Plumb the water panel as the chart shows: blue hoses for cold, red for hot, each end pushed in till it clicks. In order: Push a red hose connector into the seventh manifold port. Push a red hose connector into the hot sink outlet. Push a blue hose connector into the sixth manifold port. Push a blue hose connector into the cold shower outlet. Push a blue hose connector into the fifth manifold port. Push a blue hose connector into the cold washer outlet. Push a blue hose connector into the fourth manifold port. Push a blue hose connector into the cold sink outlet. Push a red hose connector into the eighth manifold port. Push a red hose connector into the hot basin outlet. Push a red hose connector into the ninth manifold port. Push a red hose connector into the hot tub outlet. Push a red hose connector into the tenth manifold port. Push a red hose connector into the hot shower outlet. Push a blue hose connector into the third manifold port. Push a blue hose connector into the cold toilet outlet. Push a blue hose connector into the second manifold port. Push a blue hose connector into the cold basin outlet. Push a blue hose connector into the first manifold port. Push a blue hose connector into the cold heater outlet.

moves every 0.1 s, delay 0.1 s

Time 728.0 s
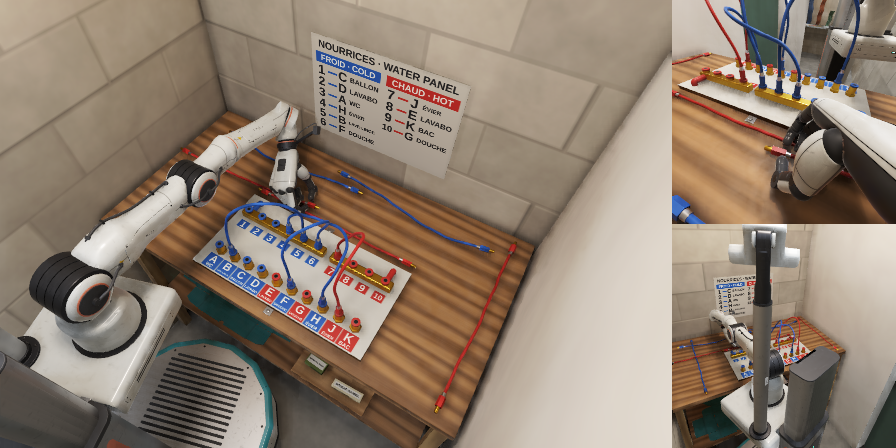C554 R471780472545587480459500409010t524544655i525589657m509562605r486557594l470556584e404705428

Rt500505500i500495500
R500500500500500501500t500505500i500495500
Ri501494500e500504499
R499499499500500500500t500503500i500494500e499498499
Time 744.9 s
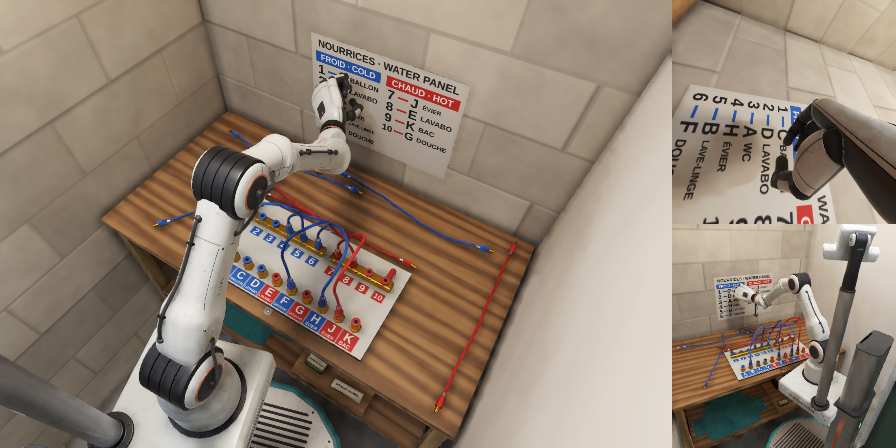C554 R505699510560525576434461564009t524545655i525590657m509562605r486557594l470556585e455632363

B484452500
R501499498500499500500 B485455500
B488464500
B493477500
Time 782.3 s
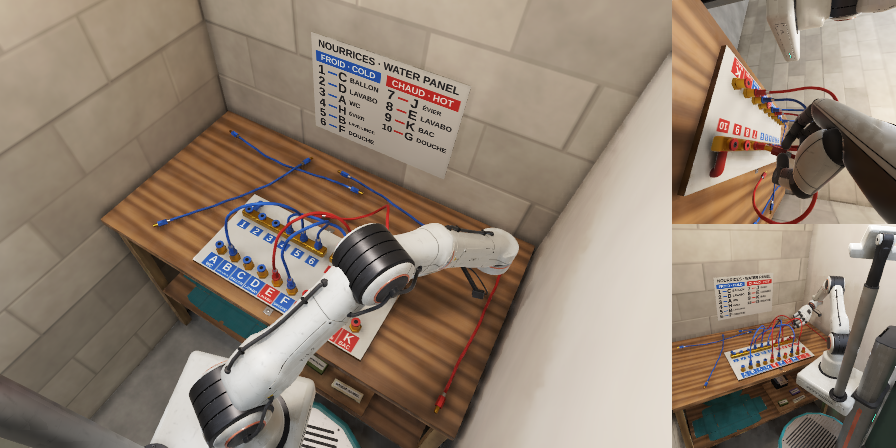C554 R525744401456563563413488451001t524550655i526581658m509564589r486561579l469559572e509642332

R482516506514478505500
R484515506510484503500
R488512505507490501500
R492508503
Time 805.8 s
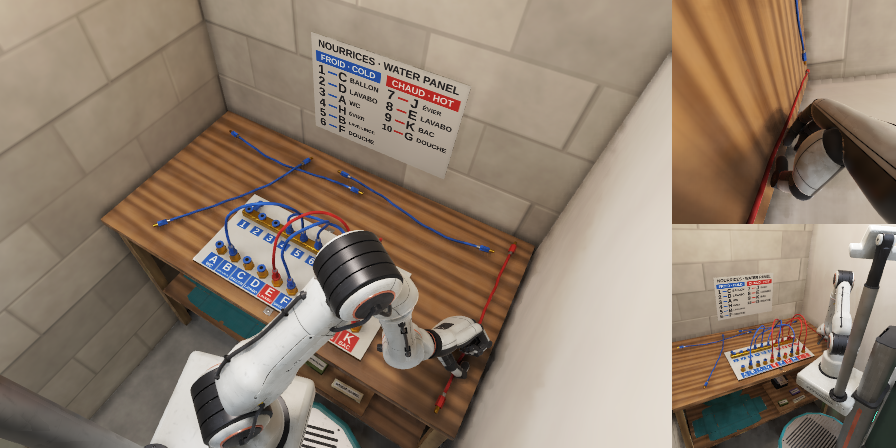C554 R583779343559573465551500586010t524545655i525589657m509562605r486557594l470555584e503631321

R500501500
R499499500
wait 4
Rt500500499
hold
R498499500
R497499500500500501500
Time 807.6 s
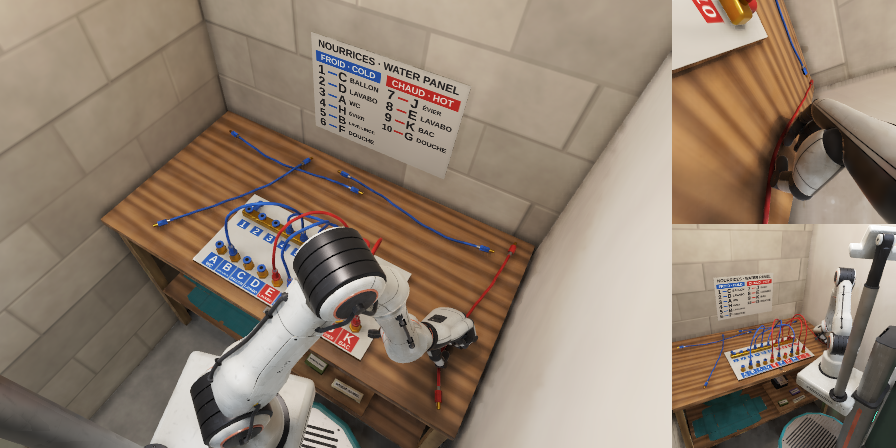C554 R569780351539589476552500585010t524545655i525589657m509562605r486557594l470555584e497625318

R481499511509500514500
R481499511509500514500
R482499511509500514500
R482500511509500514500
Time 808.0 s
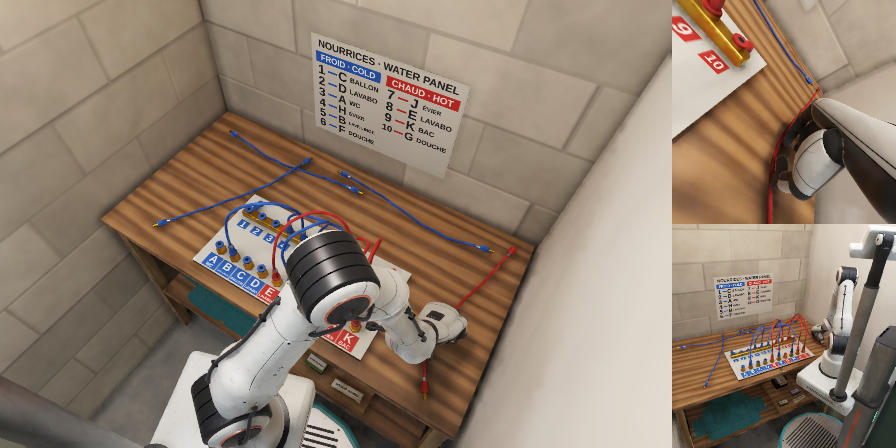C554 R560780357520597488552500586010t524545655i525589657m509562605r486557594l470555584e494623315

R484500509509500513500
R486499506507500511500
R491496504505500508500
R495491502503500505500
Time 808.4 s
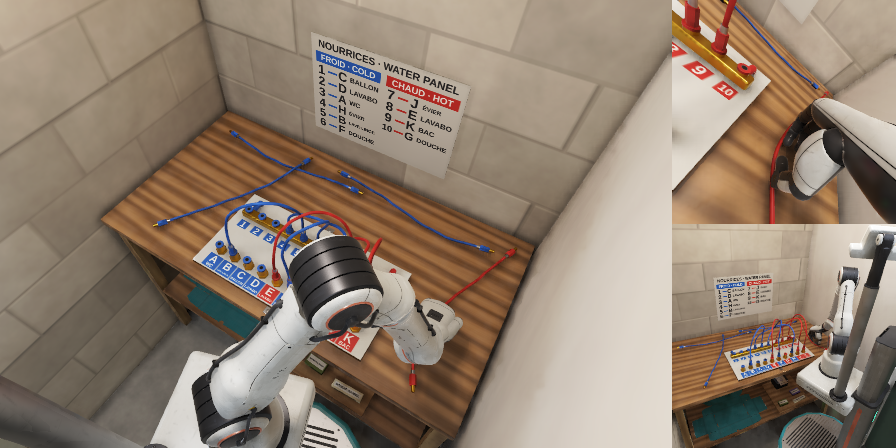C554 R553780361503600498551500586010t524545655i525589657m509562605r486557594l470555584e495623314

R496487501501497503500
R492484500500491504500
R489486499498486505500
R486490498497483506500
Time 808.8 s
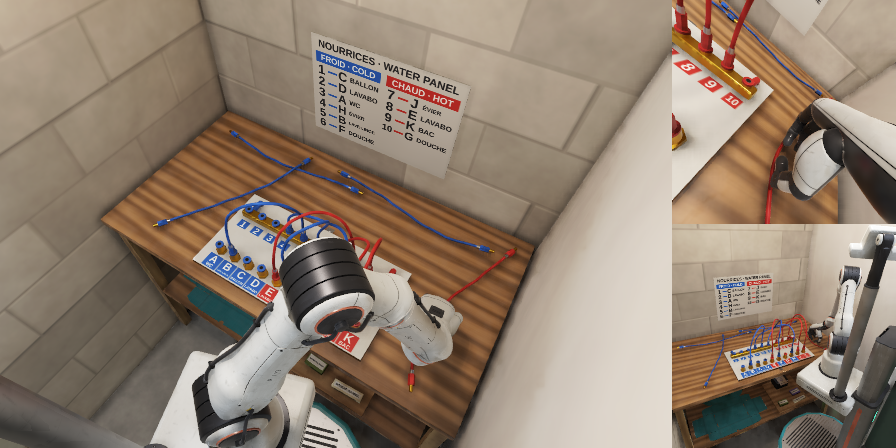C554 R550774361498600499543502590010t524545655i525589657m509562605r486557594l470555584e493621311

R485493499497481507500
R483494498497478509500
R481494496496473510500
R481495494495471511500
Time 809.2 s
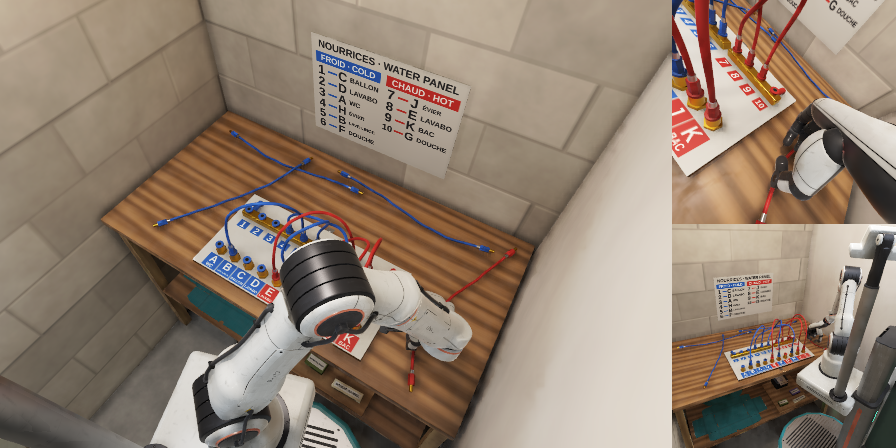C554 R542771360489599492513510599010t524545655i525589657m509562605r486557594l470555584e493621311

R483496493495470511500
R487498491495470511500
R489500489495470512500
R492502487495469512500
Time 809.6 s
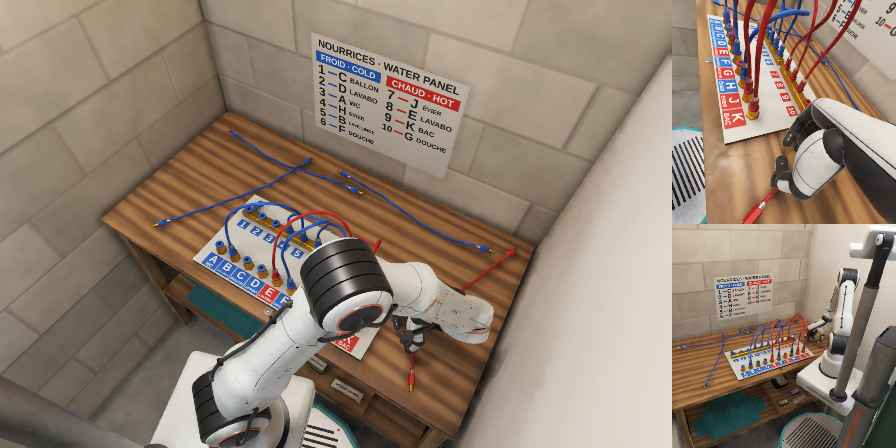C554 R536770355482596478466515593010t524545655i525589657m509562605r486557594l470555584e499626314

R495503486495470511500
R497505486495471511500
R498506486496473510500
R499505488497478508500
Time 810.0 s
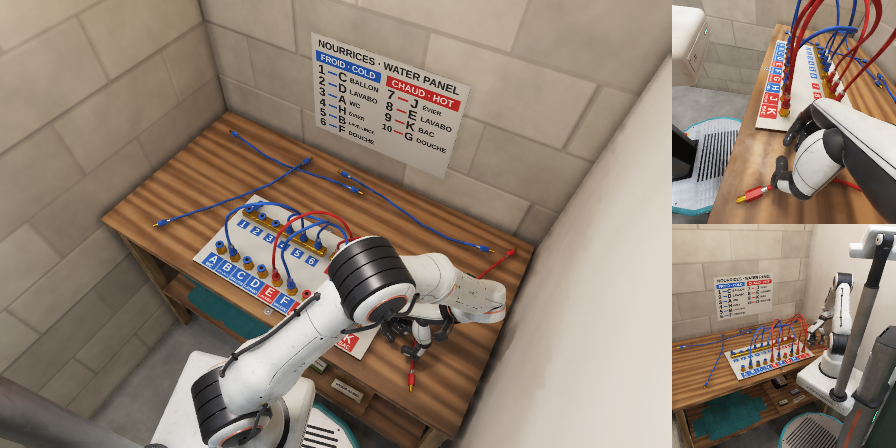C554 R534771348481591462428513568010t524545655i525589657m509562605r486557594l470555584e508635322

R499503491497485506500
R499501495498492504500
R499500499499497501500
R499500500
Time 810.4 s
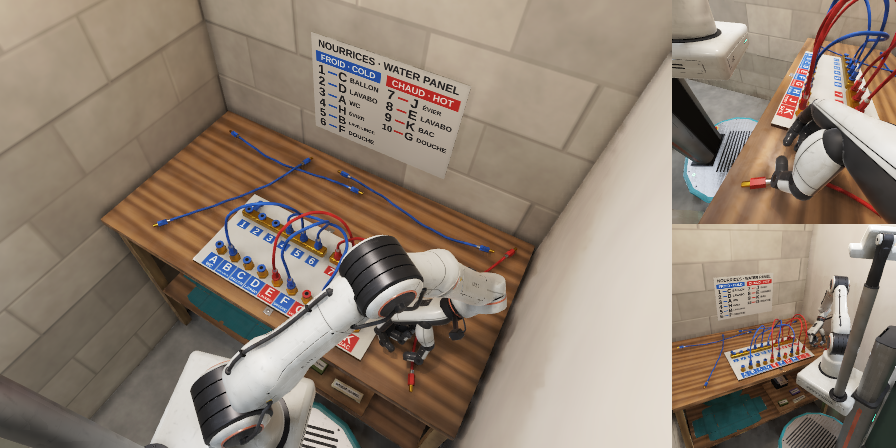C554 R534772345482588456415509552010t524545655i525589657m509562605r486557594l470555584e512641326

hold
hold
hold
R501499499500497500500
R504499497500493501500
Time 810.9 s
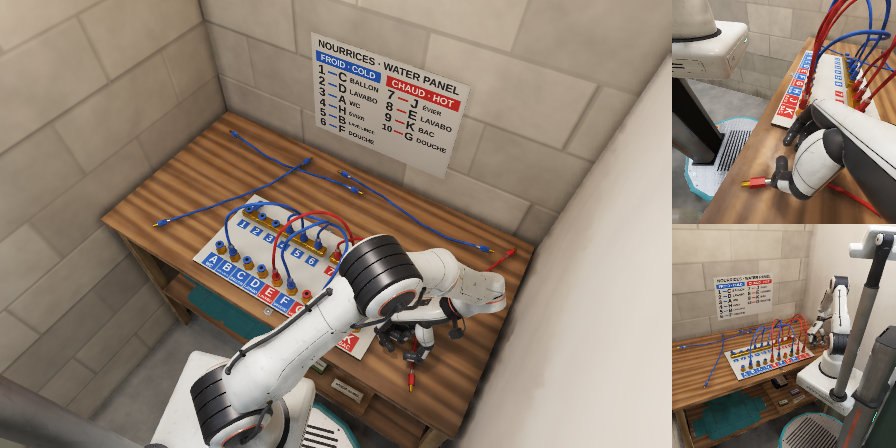C554 R534772345483588456415509552010t524545655i525589657m509562605r486557594l470555584e512642327

R508499496499487501500
R511499494499483500500
R513499494499481500500
R512499494499482500500
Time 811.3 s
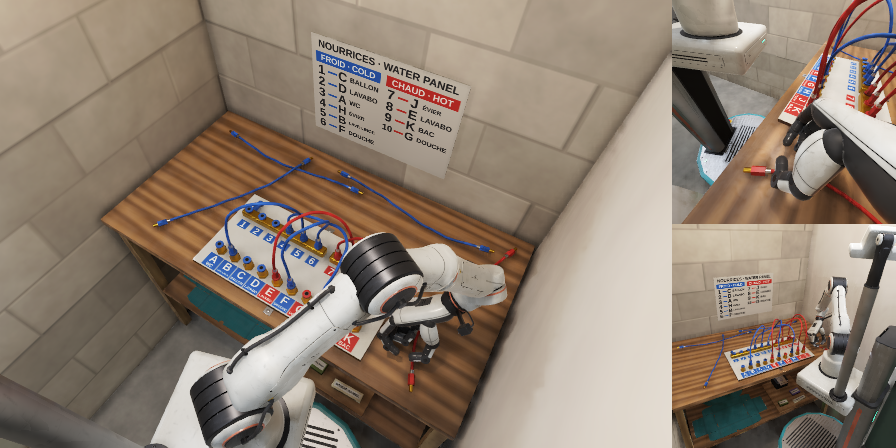C554 R538772343490588453407509536010t524545655i525589657m509562605r486557594l470555584e512644329

R509499496499486500500
R505499498499491500500
R502499498499495500500
hold
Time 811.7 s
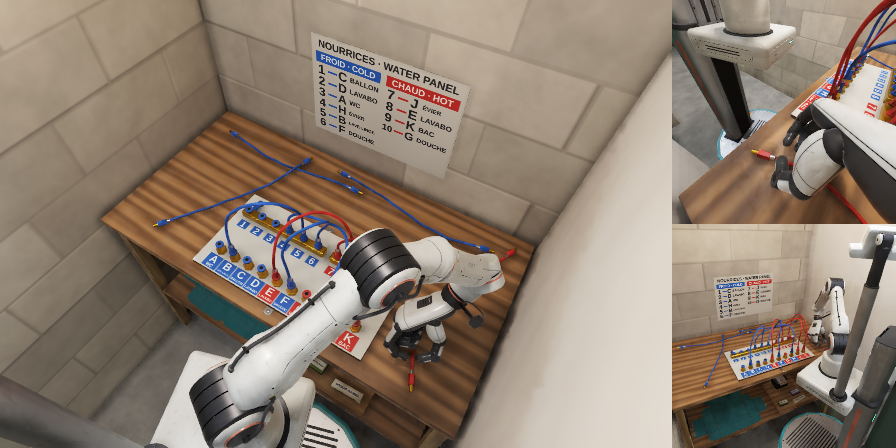C554 R543772341500587451401508515010t524545655i525589657m509562605r486557594l470555584e512646333

hold
hold
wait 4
R498502496
R498505493
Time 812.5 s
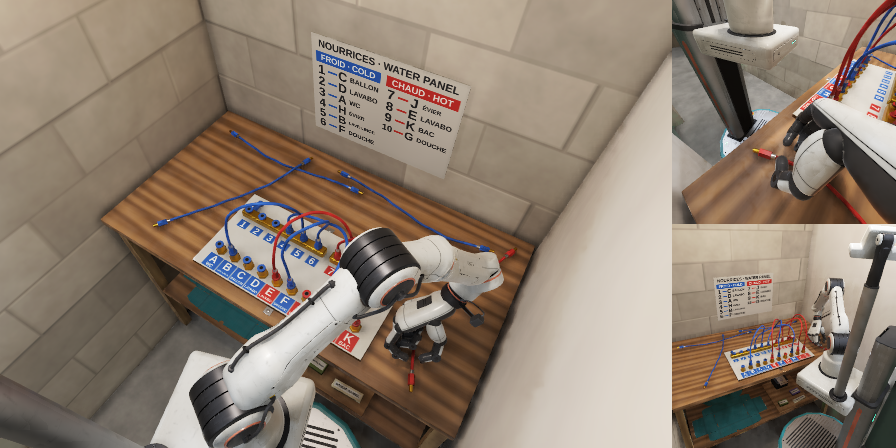C554 R544772341501587450401508514010t524545655i525589657m509562605r486557594l470555584e512646333

R498508488
R497511486
R497512487501499499500
R497511490
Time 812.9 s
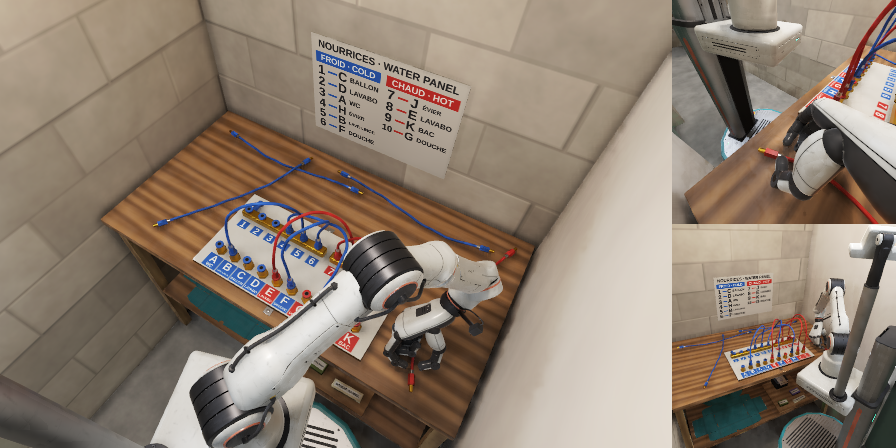C554 R543776336500587450401508514010t524545655i525589657m509562605r486557594l470555584e513647332

R498508493
R499505496
hold
R499500499
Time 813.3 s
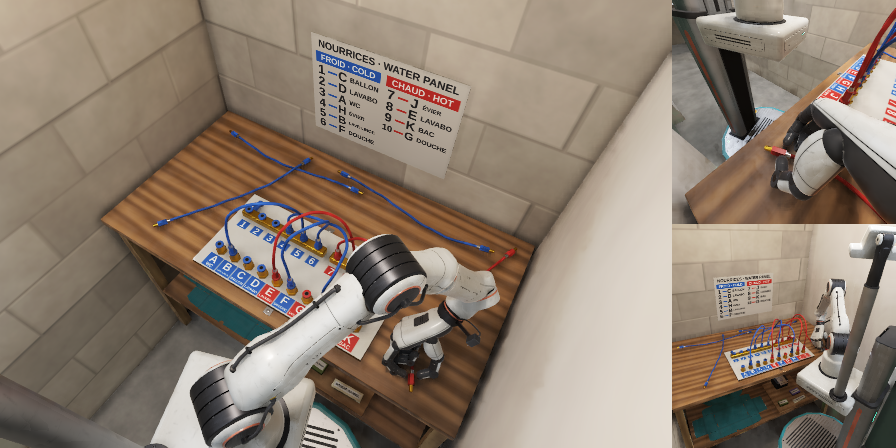C554 R543780333501587451401509513009t524545655i525589657m509562605r486557594l470555584e515648331

hold
hold
R500499500500501500500t500503500i500496500
Rt500505500i501494500
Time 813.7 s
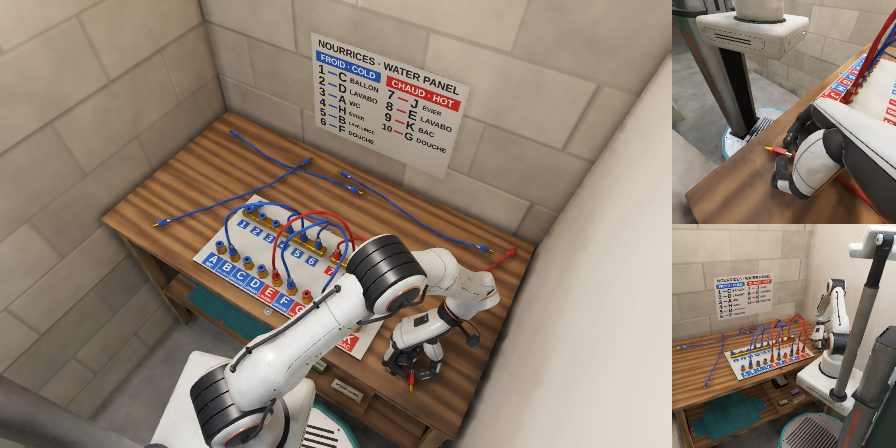C554 R543780333501587451401509513009t524545655i525589657m509562605r486557594l470555584e515648331

R499499499501501500500
Rt500503500i501494500
Rt500503500i500494500
Ri500494499
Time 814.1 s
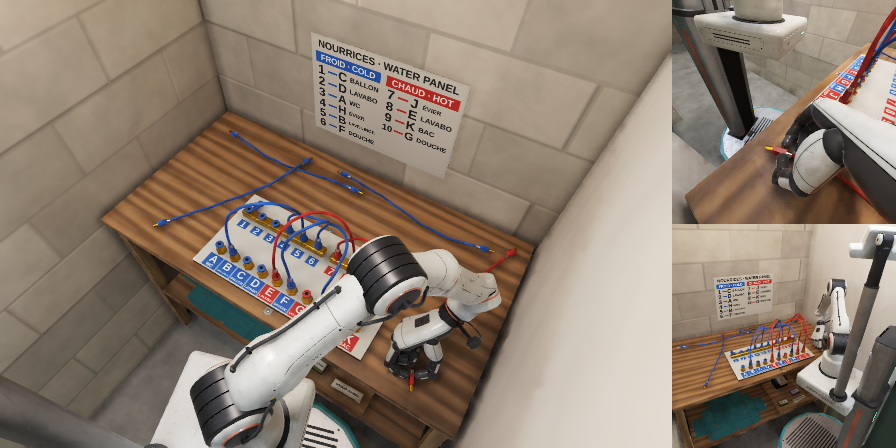C554 R543780333501588452401509514001t524550655i526582658m509562605r486557594l470555584e515647330

Rt501503498i501495497
Rt502512493i503488492m500500497r500500497l501501497
Rt503521488i504481487m500499495r500500496l501501496
Rt503524486i504479486r500500496
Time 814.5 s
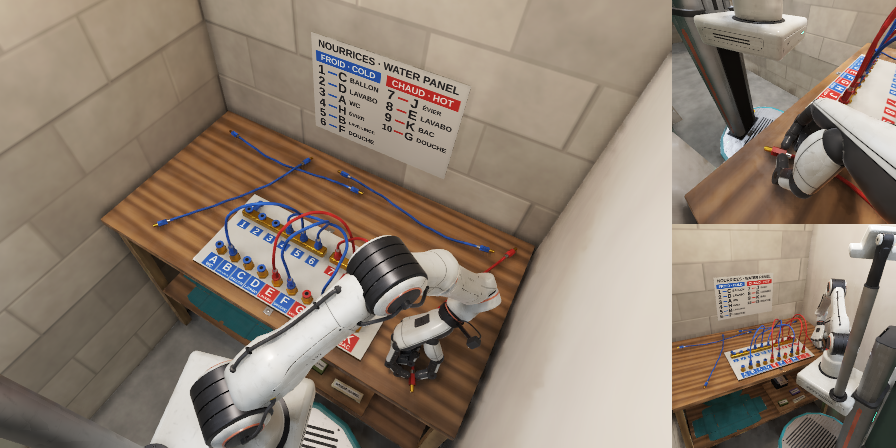C554 R543780333501588452401509514001t524549655i527580657m509562603r486557592l470556582e515647330

Rt503525486i503478486m500500495r500500496l501501496
Rm500500496r500501496
R499497500m500500496r500501496l500501497
R499494500m500500496r500501496l500501497
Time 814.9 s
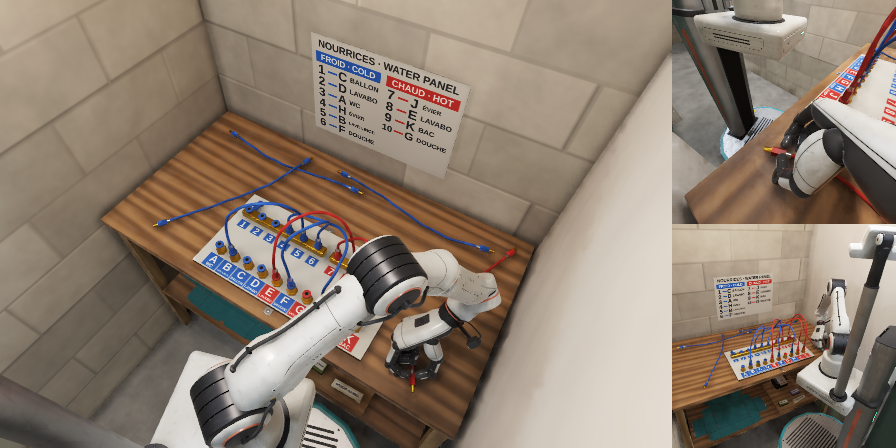C554 R543780333501588452401509514000t524549656i527580657m509562597r486558587l470557578e515647330

R496488499500501500500m500500496r500501496l500501497
R492480498500504499500t504526485m500500496r500501496l500501497
R486471496499508498500m500501496r500501497l500501497
R478464493499512498500
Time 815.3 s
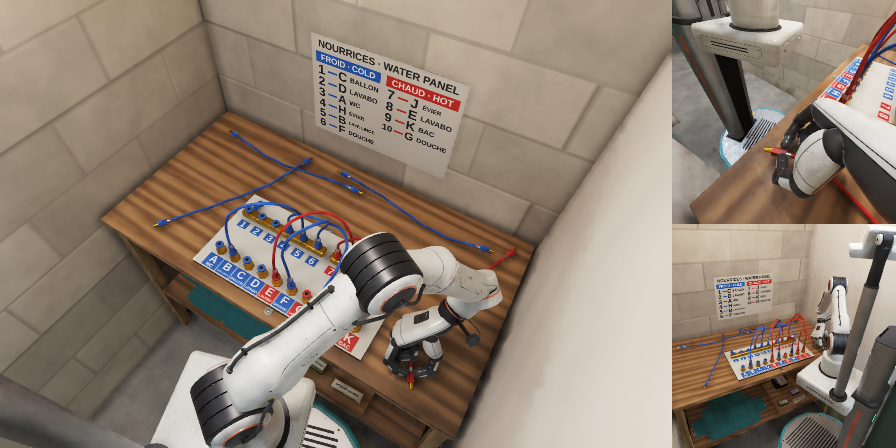C554 R540773333500587452402510518000t524549656i527580657m509562592r486559582l469559574e512643329

R472459492500515498500i503478487m500502498r499502498
R468455491501519497500
R468453492502521497500
R472453492504521497500
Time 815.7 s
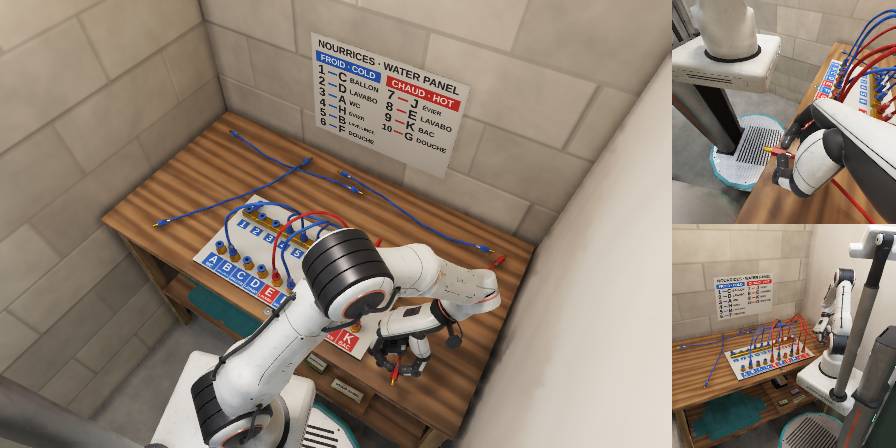C554 R528755329493588453410515541001t524549656i526580657m509564589r485561580l469559572e499627319

R478452494506521497500
R484453496508521496500
R493457502511520494500
R502460508515519490500
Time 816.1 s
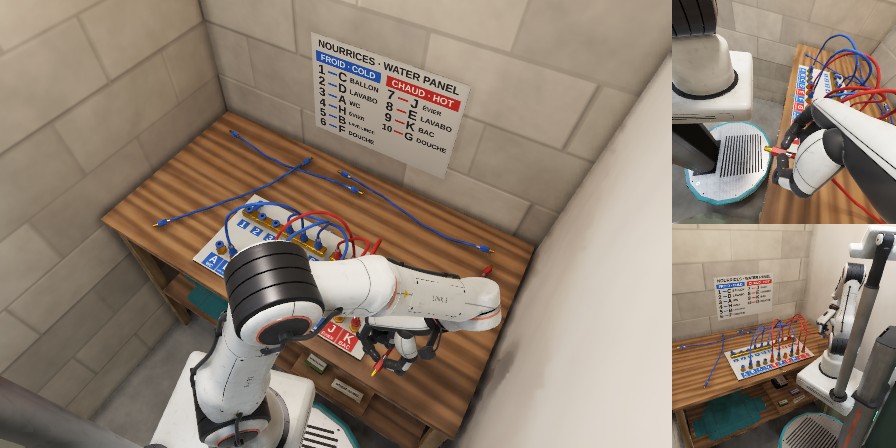C554 R519735328488594467428515568001t524550656i526580658m509564589r485561580l469559572e478614305

R513469517518516487500
R522481526520512485500
R528495534520506484500
R531509540520500484500
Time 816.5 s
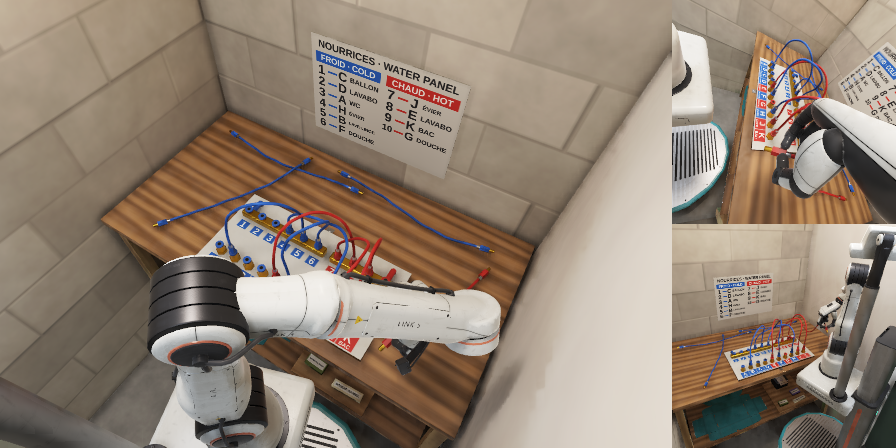C554 R527724339503600496447506584001t524550656i526580658m509564589r485561580l469559572e459610298

R529520544520494485500
R524527545519489485500
R518532545520485485500
R511533545520481486500
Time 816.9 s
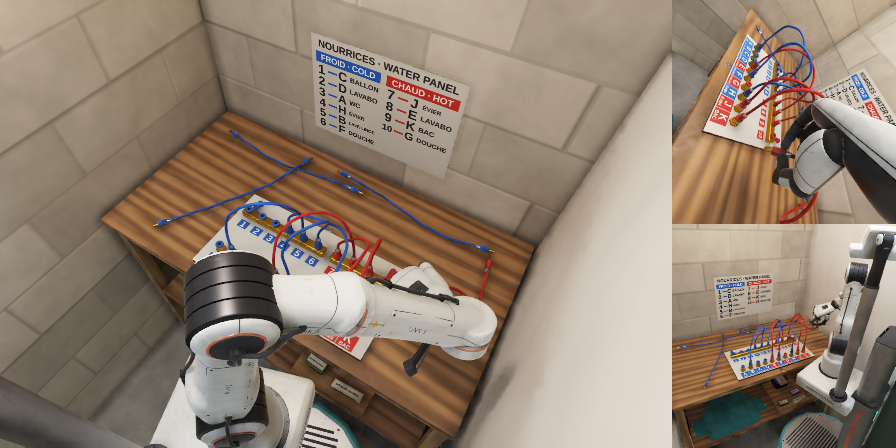C554 R539733360523594526437494577001t524550656i526580658m509564589r485561580l469559572e467611300

R504531543520478487500
R496529542521476487500
R489523537521475487500
R484517532521473487500
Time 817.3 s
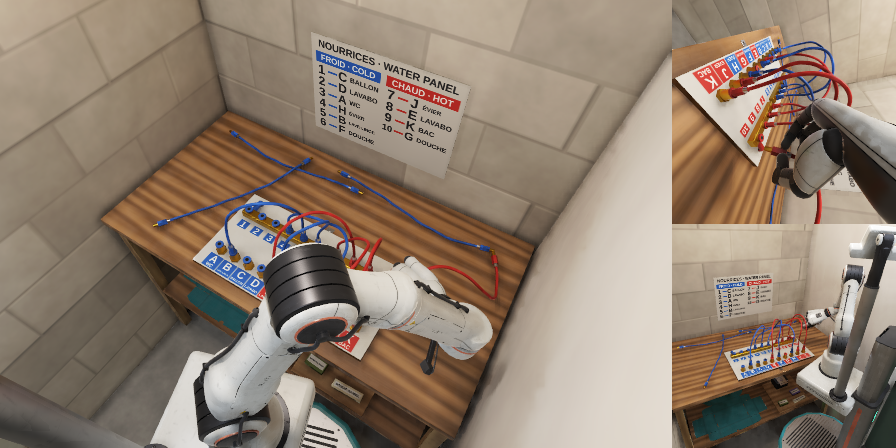C554 R540746380524577560414489549001t524550656i526580658m509564589r485561580l469559572e488618307

R482512527521475489500
R481510523519478491500
R483509519515482493500
R487508515510488495500
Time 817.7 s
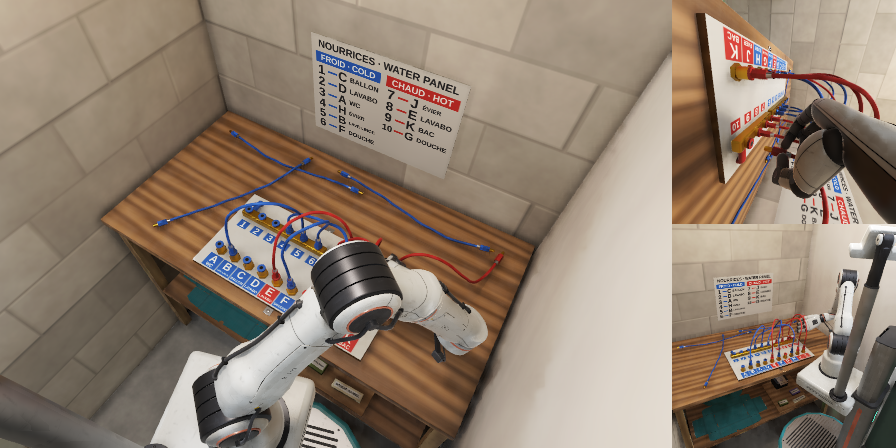C554 R531750393508553584401494513001t524550656i526580658m509564589r485561580l469559572e502628315

R492508511506493497500
R497507506503497499500
R499503502
R499501500
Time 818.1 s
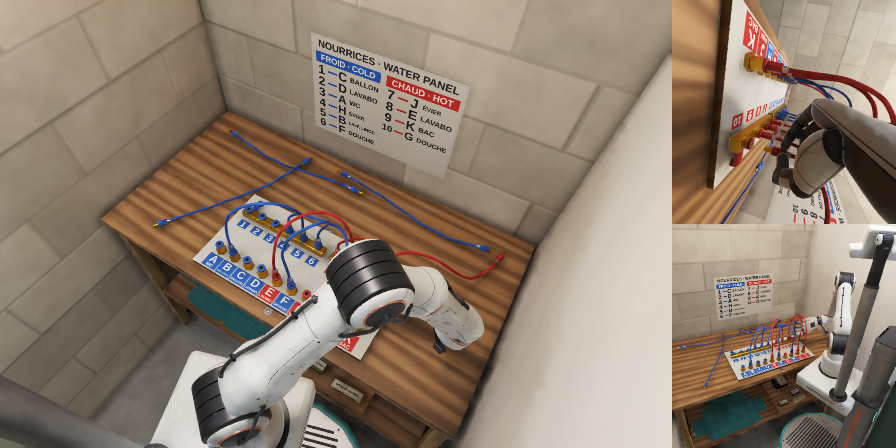C554 R528753398502546589400497503001t524550656i526580658m509564589r485561580l469559572e507634319

hold
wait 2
R499502499
R500506498500500501500
R500510497501500502500
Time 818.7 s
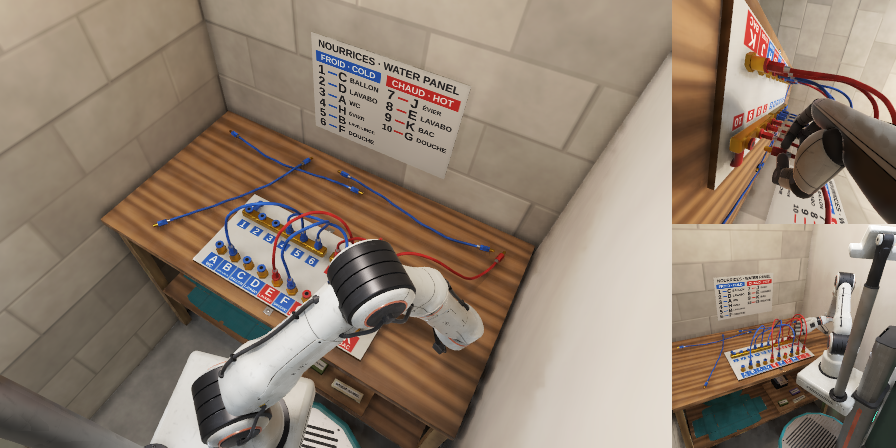C554 R528753398502546589400497504001t524550656i526580658m509564589r485561580l469559572e508634319

R500512497
R500512498
R500509499
R500506500500500500500
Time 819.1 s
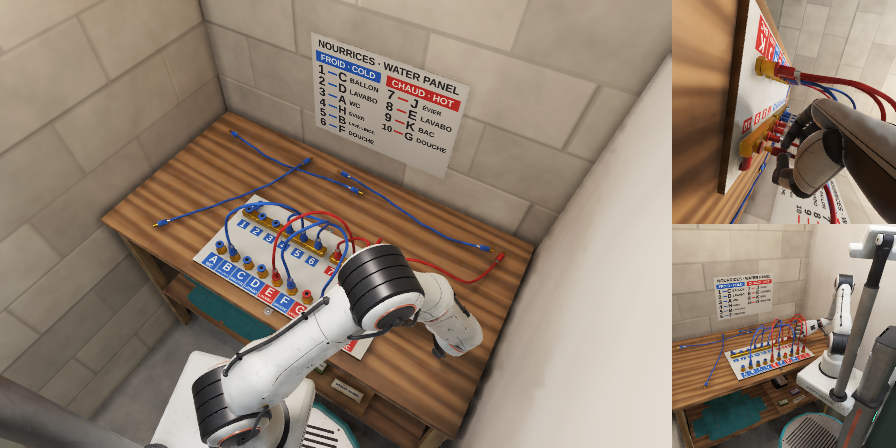C554 R528758397501545589400495503001t524550656i526580658m509564589r485561580l469559572e512638320

R500504500
hold
hold
Rt506525485
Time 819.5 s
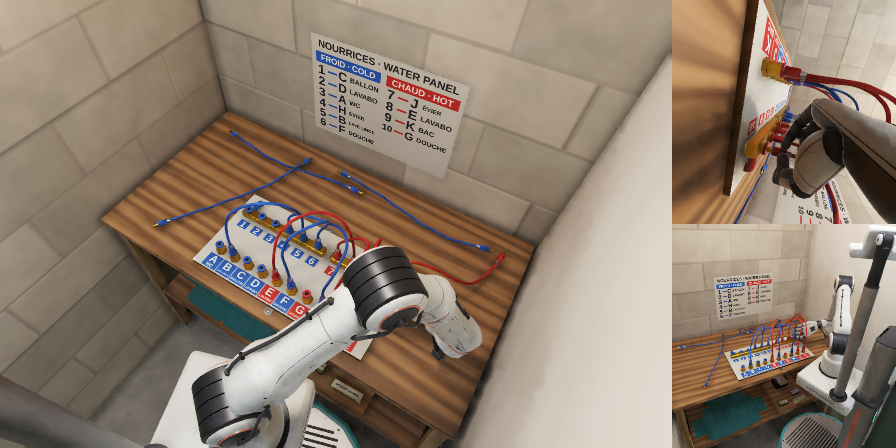C554 R529760397500545590400495503001t524550656i526580658m509564589r485561580l469559572e513640321

hold
hold
R499503499500500502500
R499507499500500504500
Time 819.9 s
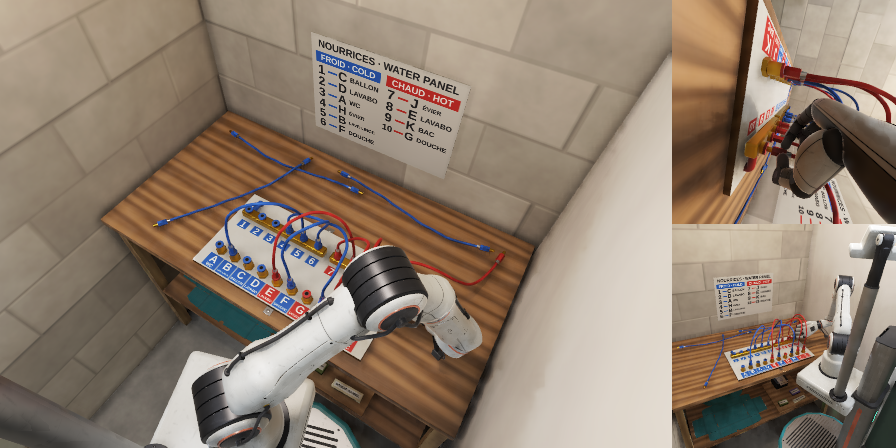C554 R529760397500545589400495503001t524550656i526580658m509564589r485561580l469559572e513640321

R499510500500500506500
R499510500501500508500
R498512500500500508500t504524487i505476485
R498514501500501505500
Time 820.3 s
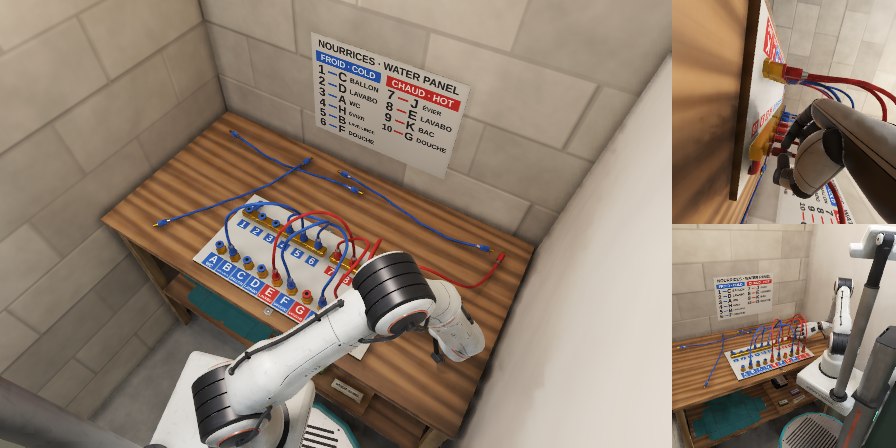C554 R529763397496544590401485503001t523550655i526581658m509564589r485561580l469559572e517644321

R498510500
R498507500499500500500
R497502500499500495500
R496498500499500492500
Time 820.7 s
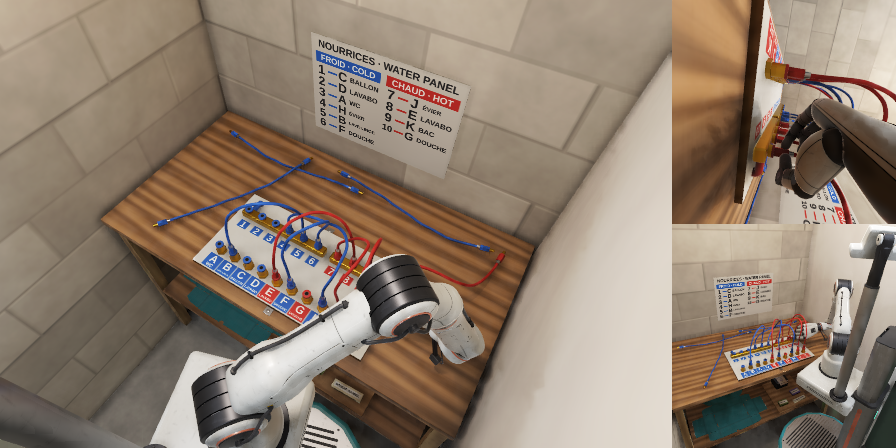C554 R529764397496544590401484504000t520551654i525581659m509564589r485561580l469559572e518647322

R497497500500500494500
hold
hold
R498499500500499500500t504518491i504481489
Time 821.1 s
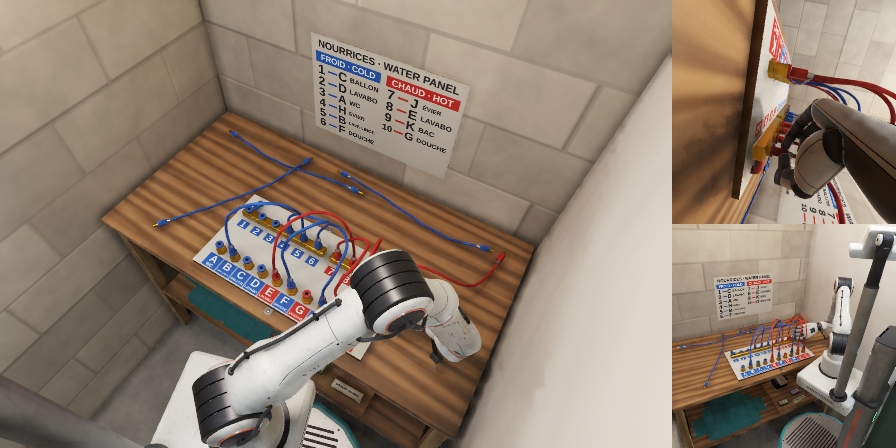C554 R529764397500544590400491504000t521550655i525581659m509564589r485561580l469559572e516643321

Rt501506497i501493496
R498500499t500499500i500501500
R498500498t500499500
R498498497t500498500i500503500
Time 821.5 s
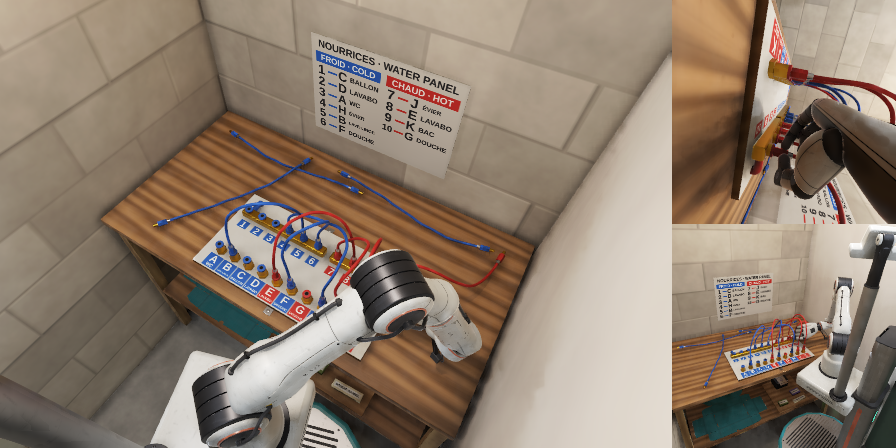C554 R529764397499544590400491503002t521549655i525581658m509564589r485561580l469559572e516643321

R498495494t500497500i499503500
R499491490499502500500t501494500i499507500m500499503r500499502l500499502
R500488487497504501500t502495500i499507499m500499508r500498506
R502487483494508502500t503498499i500504498m500497510r500498505l501497507
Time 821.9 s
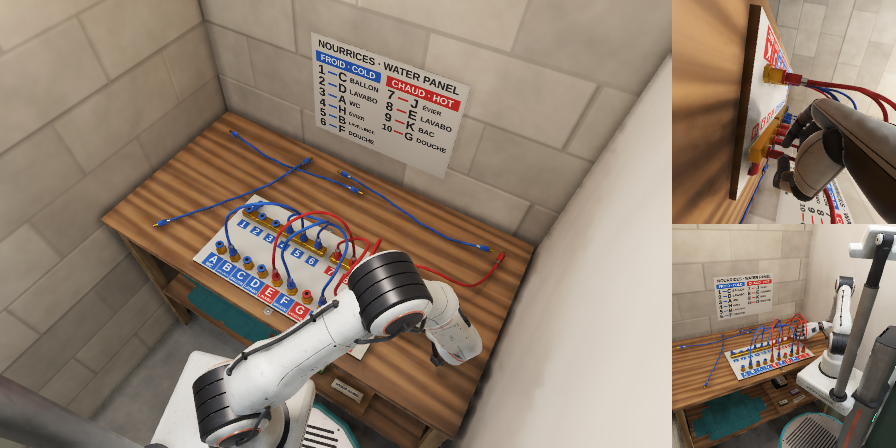C554 R529761393501545589401491506009t521545655i525587659m509563591r486560581l469559573e515641320

R505487480491513503500t502501500m500499510r500498509l501499504
R507487478487519505500t501501500m499500507l501498507
R509488477484523506500m500500503r500499506l501499506
R512487477485527506500i500499500m500500503l501498504
